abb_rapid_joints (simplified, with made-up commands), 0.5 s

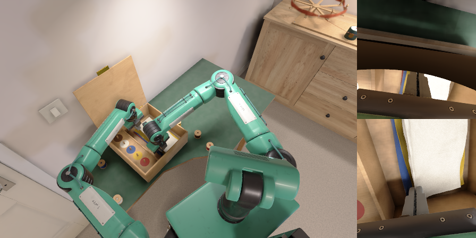R joints 98 15 -106 106 91 -82 75, 493 -6 55, 3 -13 -99, 25 -96 13, 2. L joints 85 19 -89 77 -92 80 -108, 678 34 60, 3 -14 -99, 24 -96 14, 2. Torso joints 537. Base. Camera 29 182 1019, 48 -31 -82, -57 -82 -2
T_ROB_R: MoveAbsJ [97.7,15.1,-106.4,106.0,91.3,-81.6,75.4], v10, fine, tool0;
T_ROB_R: g_MoveTo 2.2;
T_ROB_L: MoveAbsJ [85.1,19.4,-89.4,77.0,-91.8,80.3,-108.4], v10, fine, tool0;
T_ROB_L: g_MoveTo 2.2;
Set_torso [537.2];
Set_base [0.0,0.0,0.0];

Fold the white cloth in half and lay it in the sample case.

T_ROB_R: MoveAbsJ [96.7,14.0,-106.8,105.3,90.5,-81.2,76.1], v30, fine, tool0;
T_ROB_R: g_MoveTo 0.0;
T_ROB_L: MoveAbsJ [84.3,20.2,-89.7,77.5,-92.4,79.4,-108.6], v30, fine, tool0;
T_ROB_L: g_MoveTo 0.0;
